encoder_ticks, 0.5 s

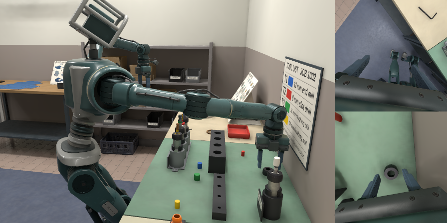R joints 84 48 -94 39 -86 81 -63, 561 -509 38, 0 0 -100, 81 -59 0, 58. L joints -26 127 42 125 122 -78 54, 341 240 231, 0 0 -100, 0 -100 0, 110. Torso joints 392. Base. Camera -183 -1179 512, 41 87 -27, 90 -43 0
3000,2591,975,2496,1072,2970,1335,58,1748,3496,2521,3475,3439,1156,2659,110,392,0,0,2048

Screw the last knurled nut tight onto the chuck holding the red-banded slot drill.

2971,2576,978,2470,1077,2945,1323,58,1748,3496,2521,3475,3439,1156,2659,110,393,0,0,2048
